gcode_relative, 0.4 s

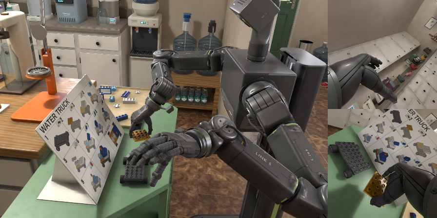R 448 8 83, 1 -2 -100, 94 34 0, 42, tips 12 1 104, 13 75 105, 5 37 61, -8 34 54, -18 33 49. L 420 518 337, 66 56 -50, -38 -32 -87, 81, tips 13 10 103, 18 -89 104, 3 -90 105, -11 -90 102, -24 -88 86. Base. Camera 411 932 690, -5 -88 -47, -100 3 4

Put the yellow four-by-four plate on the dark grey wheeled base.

T1 G91 G1 X8.5 Y110.4 Z2.7 A-0.3 B-0.2 C-17.1 S38.5
T2 G91 G1 X-0.1 Y0.4 Z-0.1
